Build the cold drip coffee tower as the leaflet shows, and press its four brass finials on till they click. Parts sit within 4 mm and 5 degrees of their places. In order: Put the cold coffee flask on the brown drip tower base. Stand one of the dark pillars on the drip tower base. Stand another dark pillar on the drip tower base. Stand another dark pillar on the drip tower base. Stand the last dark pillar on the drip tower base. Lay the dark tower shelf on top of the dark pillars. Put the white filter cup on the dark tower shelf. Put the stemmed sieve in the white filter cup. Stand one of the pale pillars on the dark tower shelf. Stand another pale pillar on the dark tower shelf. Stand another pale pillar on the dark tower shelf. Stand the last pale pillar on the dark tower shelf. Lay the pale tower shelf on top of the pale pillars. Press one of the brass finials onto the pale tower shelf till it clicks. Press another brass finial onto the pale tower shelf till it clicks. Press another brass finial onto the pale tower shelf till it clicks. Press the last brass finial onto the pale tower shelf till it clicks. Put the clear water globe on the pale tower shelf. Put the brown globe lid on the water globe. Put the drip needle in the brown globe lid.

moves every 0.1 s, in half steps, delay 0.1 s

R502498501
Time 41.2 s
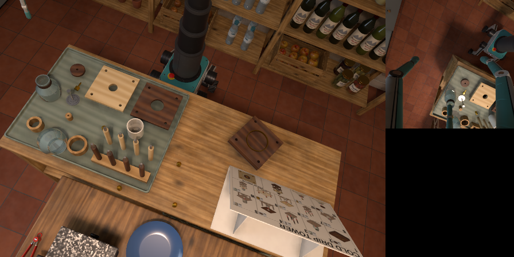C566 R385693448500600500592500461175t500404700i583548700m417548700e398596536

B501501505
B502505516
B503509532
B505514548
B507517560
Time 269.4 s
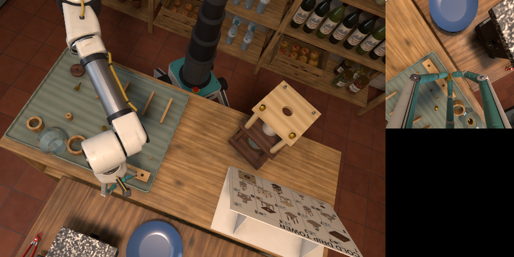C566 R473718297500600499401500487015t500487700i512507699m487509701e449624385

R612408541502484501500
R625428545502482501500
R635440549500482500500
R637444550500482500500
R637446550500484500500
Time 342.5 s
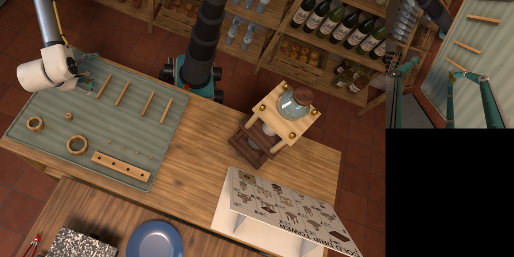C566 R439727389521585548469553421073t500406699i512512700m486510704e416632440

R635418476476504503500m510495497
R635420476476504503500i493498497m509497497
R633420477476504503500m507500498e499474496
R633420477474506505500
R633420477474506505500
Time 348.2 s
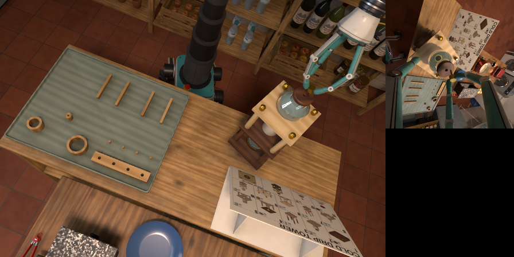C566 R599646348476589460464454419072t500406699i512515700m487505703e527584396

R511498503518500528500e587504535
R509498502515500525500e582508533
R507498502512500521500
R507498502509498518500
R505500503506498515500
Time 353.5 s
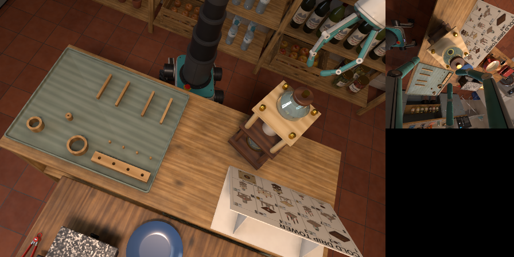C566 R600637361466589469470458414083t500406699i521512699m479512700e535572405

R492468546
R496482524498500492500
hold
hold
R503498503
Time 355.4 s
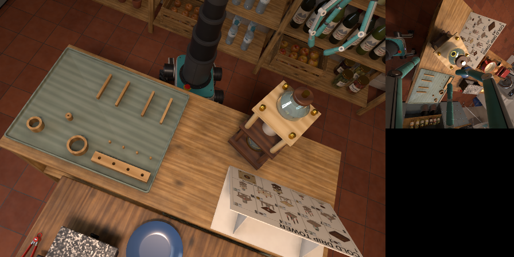C566 R600631370476591465465458416083t500406699i521512699m479512700e526566406

done
